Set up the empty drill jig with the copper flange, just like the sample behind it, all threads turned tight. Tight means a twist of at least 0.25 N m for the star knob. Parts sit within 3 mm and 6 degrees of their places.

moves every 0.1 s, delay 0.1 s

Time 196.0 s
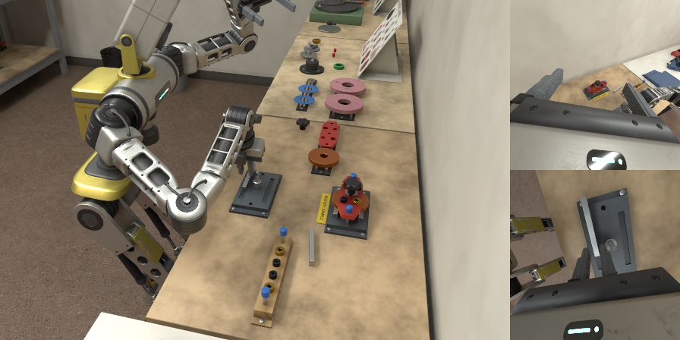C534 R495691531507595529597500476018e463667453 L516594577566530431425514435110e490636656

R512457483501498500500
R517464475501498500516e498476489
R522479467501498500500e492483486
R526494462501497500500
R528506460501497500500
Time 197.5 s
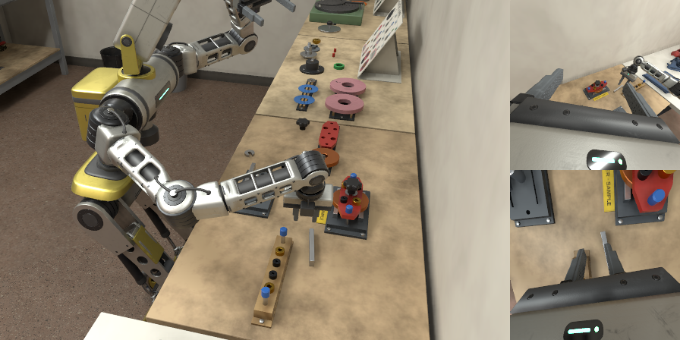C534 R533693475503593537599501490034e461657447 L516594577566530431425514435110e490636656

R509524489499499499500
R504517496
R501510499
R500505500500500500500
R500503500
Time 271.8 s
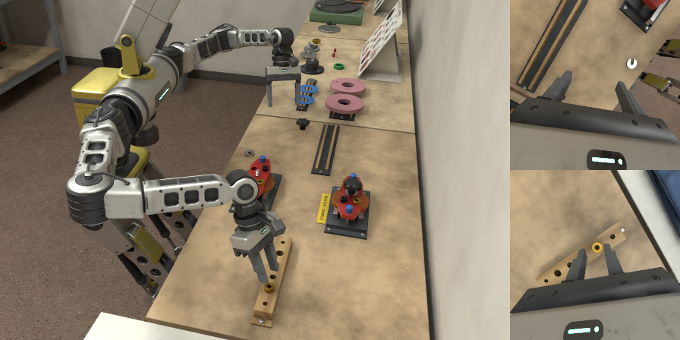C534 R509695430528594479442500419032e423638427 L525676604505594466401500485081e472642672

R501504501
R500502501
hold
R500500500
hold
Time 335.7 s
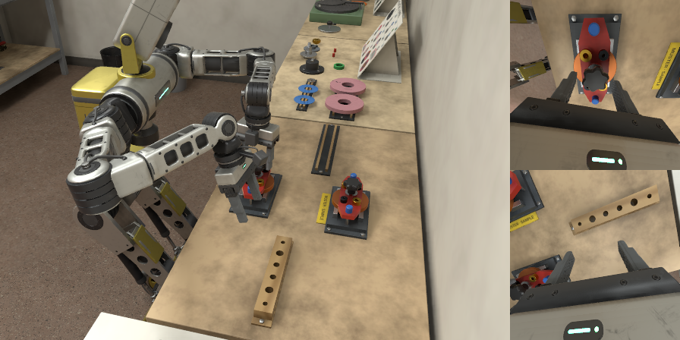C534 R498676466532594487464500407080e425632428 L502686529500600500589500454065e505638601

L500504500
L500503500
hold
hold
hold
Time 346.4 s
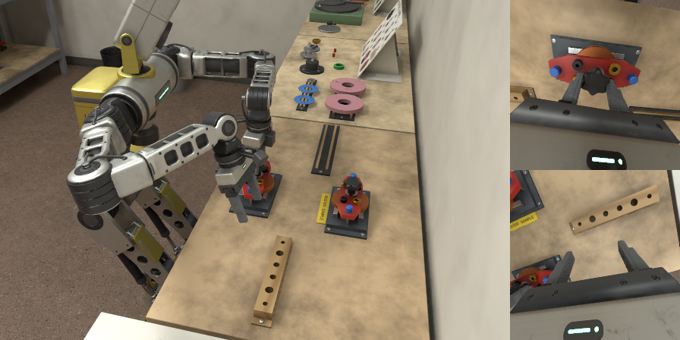C534 R498676466532594487464500407080e425632428 L503689529500600500538500592043e505640601

L499500499500522500500
L499500499500523500500
L499500500500515500500
L499500500500508500500
hold
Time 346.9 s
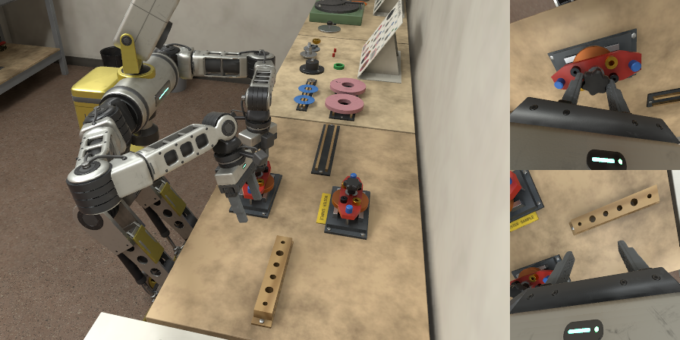C534 R498676466532594487464500407080e425632428 L503689529500600500567500574043e505640601

hold
L499500500500500500517
hold
hold
hold
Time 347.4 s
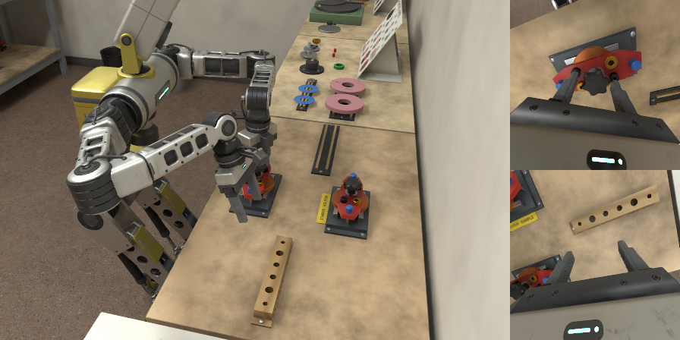C534 R498676466532594487464500407080e425632428 L502689529500600500569500572060e505640601

L500500500500498500500
L500500500500488500500
L500500500500475500500
L500500500500461500500
L500500500500451500500
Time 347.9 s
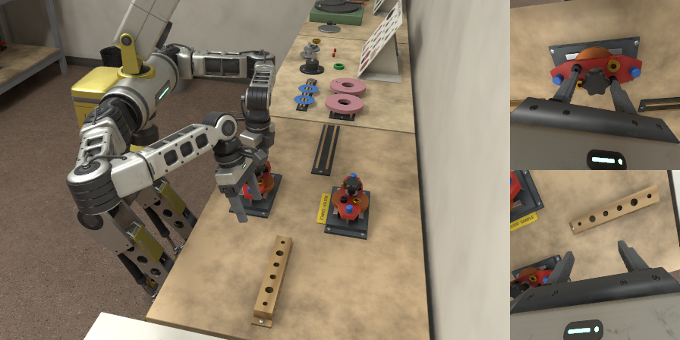C534 R498676466532594487464500407080e425632428 L502689529500600500547500588060e505640601

L500500500499447500500
L500500500499446500500
L500500500500445500500
L500500500500445500500
L500500500500446500500
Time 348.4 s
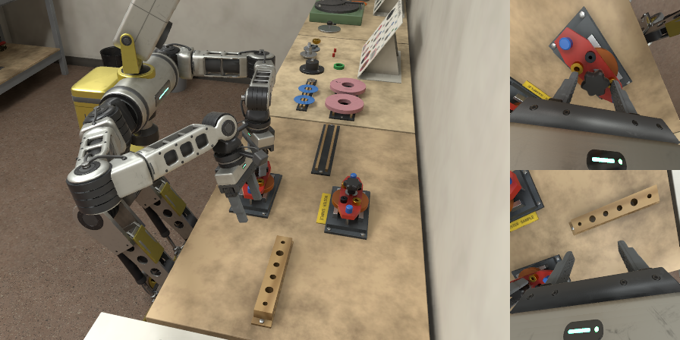C534 R498676466532594487464500407080e425632428 L502689529500600500449500586060e505640601

L500500500500446500500
L500500500500445500500
L500500500500445500500
L500500500500446500500
L500500500500446500500
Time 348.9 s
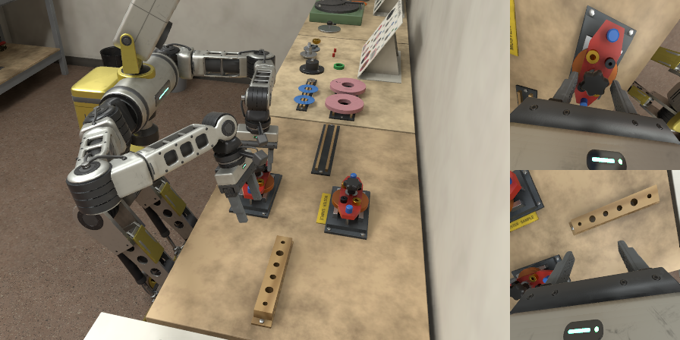C534 R498676466532594487464500407080e425632428 L502689529500600500400500499060e505640601

L500500500500446500500
L500500500500446500500
L500500500500445500500
L500500500500445500500
L500500500500446500500
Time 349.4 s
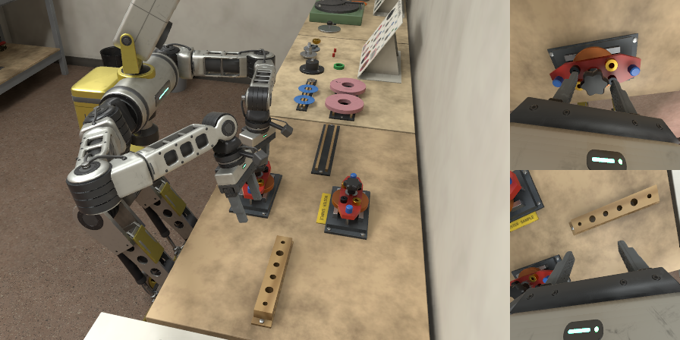C534 R498676466532594487464500407080e425632428 L502689529500600500450500413060e505640601

L500500500500448500500
L500500500500457500500
L500500500500468500500
L500500500500483500500
L500500500500495500500
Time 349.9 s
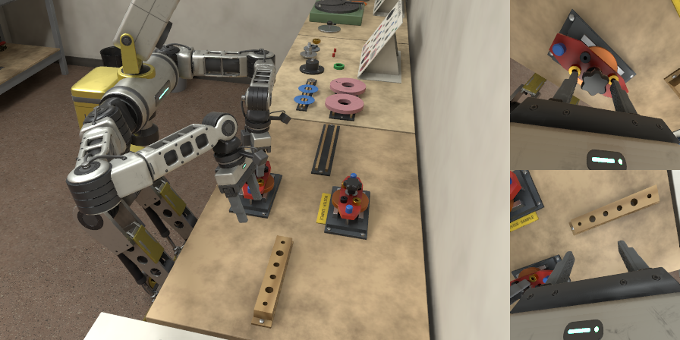C534 R498676466532594487464500407080e425632428 L502689529500600500527500404060e505640601

hold
hold
L500500500500500500473
hold
hold
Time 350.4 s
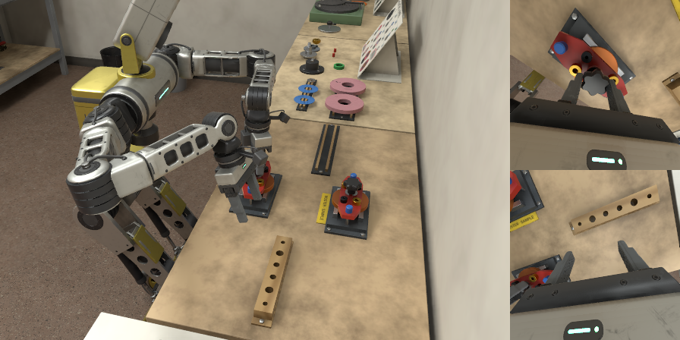C534 R498676466532594487464500407080e425632428 L502689529500600500528500404044e505640601

hold
L501500499500505499500
L501500499500515499500
L501500499500529500500
L501500499500542500500
L501500499500549500500
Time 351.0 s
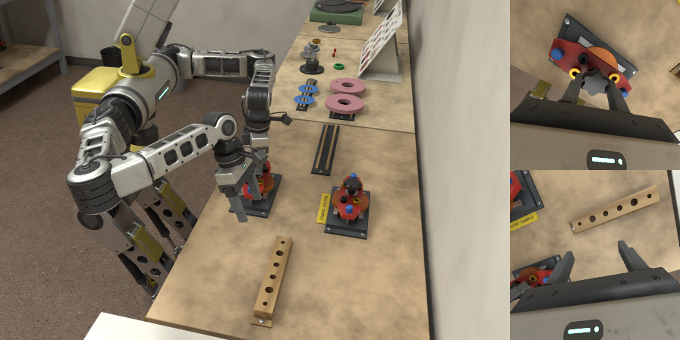C534 R498676466532594487464500407080e425632428 L502689530500600500505500400044e505640601

L501500499499549500500
L501500499499540500500
L500500498499528500500
L500500498499516500500
L500500498499507500500
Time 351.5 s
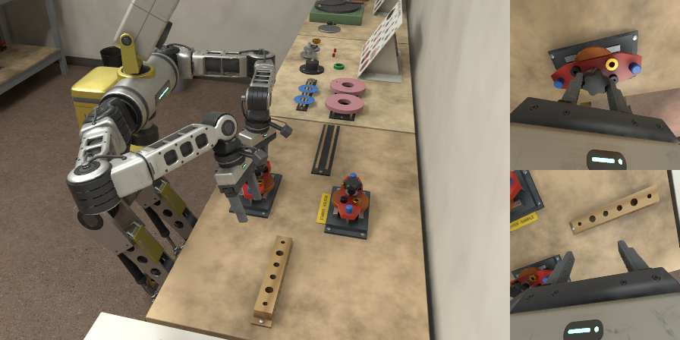C534 R498676466532594487464500407080e425632428 L502689530500600500434500424044e505640601

hold
hold
L500500498499510500500
L500500498499521500500
L500500498499535500500
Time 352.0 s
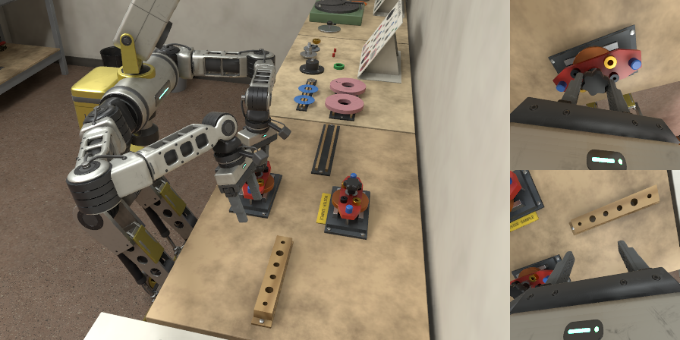C534 R498676466532594487464500407080e425632428 L502689530500600500426500433044e505640601

L500500498499546500500
L500500498499549500500
L500500498499546500500
L500500498499535500500
L500500498499522500500
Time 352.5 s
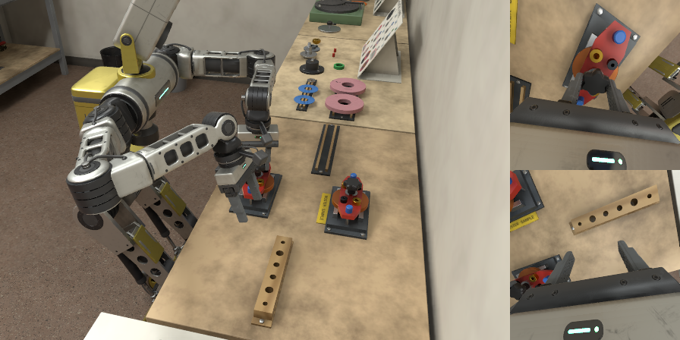C534 R498676466532594487464500407080e425632428 L502689530500600500400500504044e505640601

L499500498500511500500
hold
hold
L499500498499510500500
L499500498500521500500
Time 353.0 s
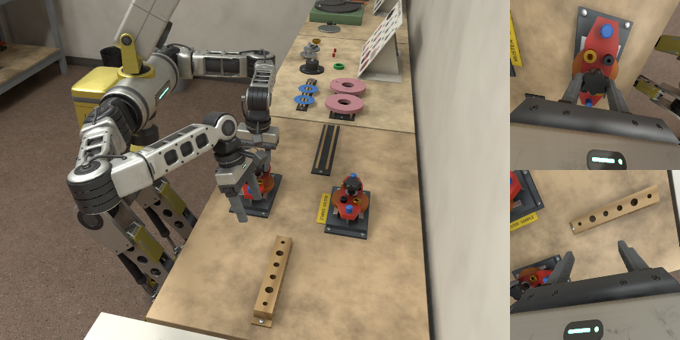C534 R498676466532594487464500407080e425632428 L502689530500600500403500524044e505640601

L499500498500535500500
L499500498500547500500
L499500498500550500500
L499500498500546500500
L499500498500534500500
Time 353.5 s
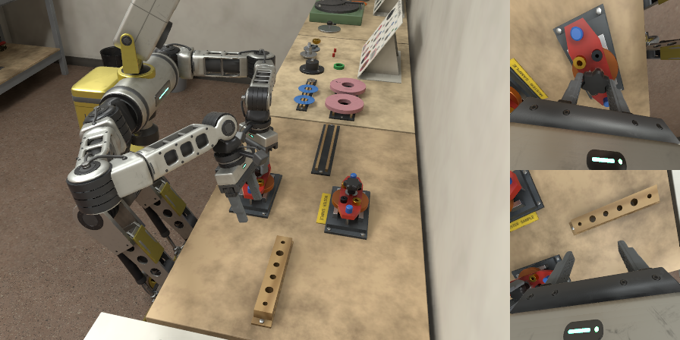C534 R498676466532594487464500407080e425632428 L503689530500600500440500580044e505640601

L499500498500523500500
L499500498500513500500
hold
hold
L498500499500503501532
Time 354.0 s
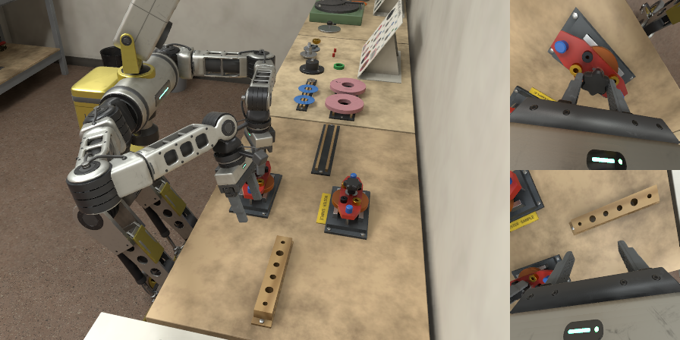C534 R498676466532594487464500407080e425632428 L503689530501600500471500596044e505640601

hold
hold
L500500500
L500499500
L500496500
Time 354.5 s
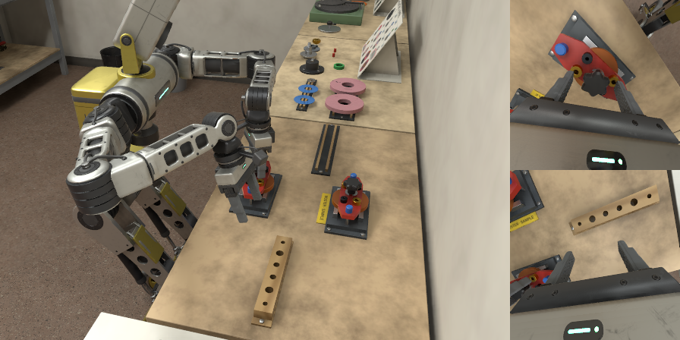C534 R498676466532594487464500407080e425632428 L502689529500600500473500596076e505640601

L500493500500501500534
L500488500
L501482501500499499500
L503477508498495498500
L505476516497491498500
